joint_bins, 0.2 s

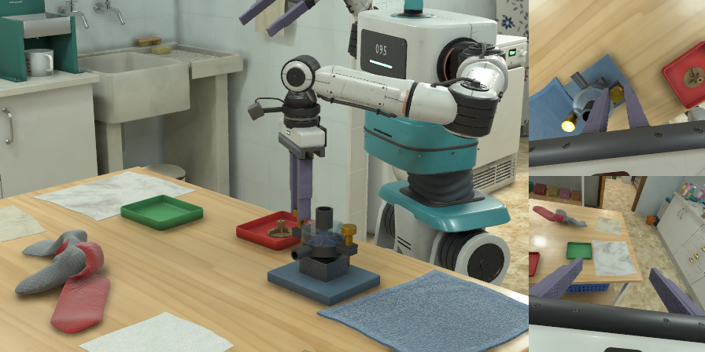R joints 99 124 -36 144 -63 74 19, 300 -362 395, 84 7 -54, 14 -98 10, 128. L joints 84 54 -76 97 -93 100 36, 481 300 131, 0 0 -100, -10 -100 0, 26. Torso joints 391. Base. Camera 1131 1721 668, -36 -89 -29, -93 38 -1

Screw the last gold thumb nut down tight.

128 128 128 128 128 128 128 255 127 128 129 128 128 128 36 37 128 128 128 128
